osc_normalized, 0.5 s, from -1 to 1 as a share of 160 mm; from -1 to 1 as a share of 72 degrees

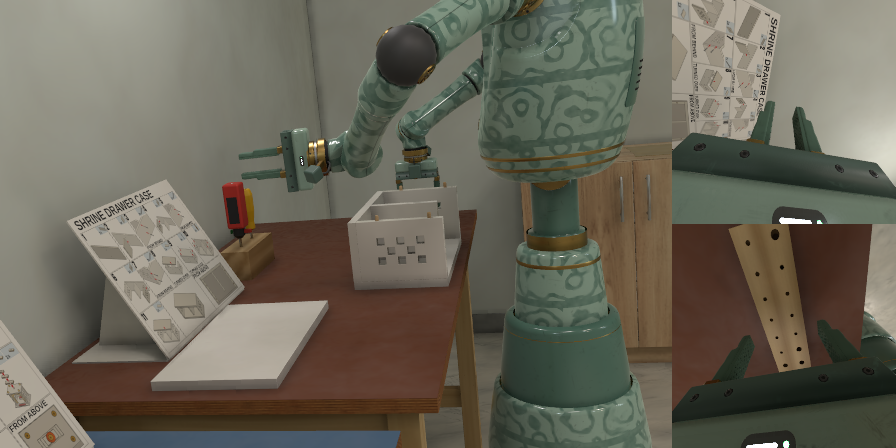R 393 -374 872, -1 -1 -100, -99 -12 1, 86. L 515 386 1112, 96 27 -1, 1 0 100, 26. Base. Camera -166 1721 1297, 35 -91 -21, -93 -34 -11

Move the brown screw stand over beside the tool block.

[-0.010, -0.066, -0.267, 0.000, 0.000, 0.000, -0.57, 0.000, 0.000, 0.000, 0.000, 0.000, 0.000, 0.53, 0.000, 0.000, 0.000]
